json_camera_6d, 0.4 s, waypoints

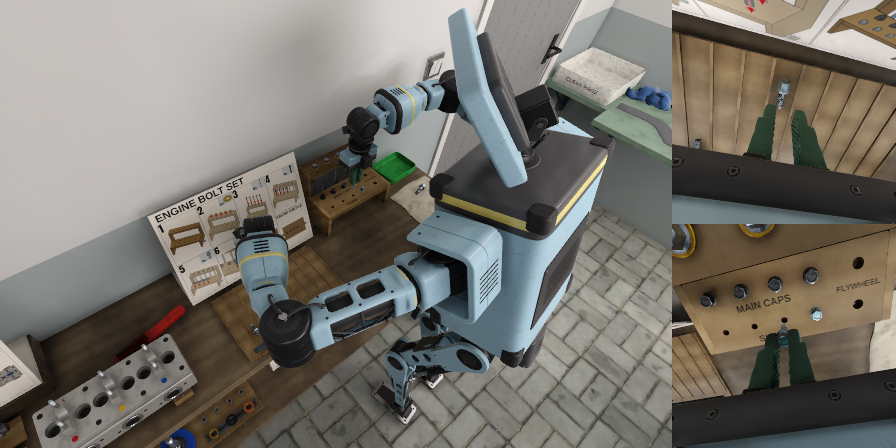R 60 -141 1224, -7 65 75, 77 -45 46, 11. L -199 149 1101, -6 64 77, 77 -46 44, 18. Base. Camera 1002, 7 -65 -76
{"right": {"position": [0.060, -0.141, 1.224], "rotation": [-0.638, -0.609, 0.471, 0.767, -0.449, 0.458], "gripper": 0.011}, "left": {"position": [-0.199, 0.149, 1.101], "rotation": [-0.639, -0.616, 0.461, 0.767, -0.463, 0.444], "gripper": 0.018}, "base": [0.000, 0.000, 0.000]}

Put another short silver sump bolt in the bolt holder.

{"right": {"position": [0.060, -0.140, 1.225], "rotation": [-0.638, -0.610, 0.469, 0.767, -0.452, 0.456], "gripper": 0.000}, "left": {"position": [-0.200, 0.150, 1.102], "rotation": [-0.638, -0.617, 0.461, 0.768, -0.460, 0.446], "gripper": 0.018}, "base": [0.000, 0.000, 0.000]}
